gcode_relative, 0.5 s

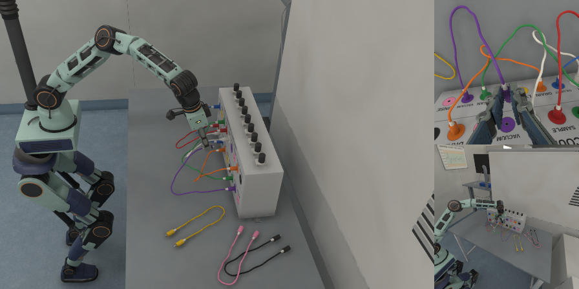R 596 -325 1032, 29 4 -96, -12 99 0, 13. Base. Camera 396 -1431 1972, 16 75 -64, 98 -17 5

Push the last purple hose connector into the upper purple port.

G91 G1 X42.6 Y-6.7 Z-2.4 A0.2 B-0.5 C-6.2 S7.5
